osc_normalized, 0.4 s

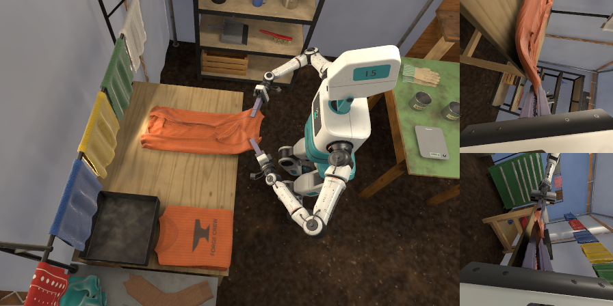R 427 -104 891, 28 95 -15, 38 4 92, 5. L 421 58 892, 41 -89 -20, 38 -3 93, 5. Base. Camera 557 864 2304, -1 -46 -89, -100 -8 6

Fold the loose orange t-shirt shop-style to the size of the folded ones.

[-0.044, 0.011, 0.218, -0.005, 0.314, 0.002, 0.90, -0.042, 0.015, 0.222, -0.001, 0.318, 0.006, 0.90, 0.000, 0.000, 0.000]
